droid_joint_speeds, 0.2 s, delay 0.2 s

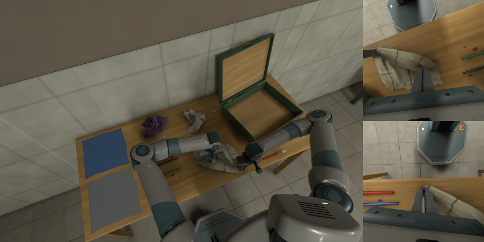R joints 74 48 -108 136 61 -78 103, 383 -210 15, 0 0 -100, 17 98 0, 7. L joints 84 12 -102 108 79 -79 87, 495 -31 76, 2 0 -100, 18 98 1, 2. Torso joints 741. Base. Camera 139 231 1168, 52 -16 -84, -36 -93 -4

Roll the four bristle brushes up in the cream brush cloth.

[0.00, 0.00, 0.00, 0.00, 0.00, 0.00, -0.01, 0.95, -0.04, 0.04, -0.07, 0.44, -0.22, -0.12, 0.49, 0.98, 0.000, 0.000, 0.000, 0.00]
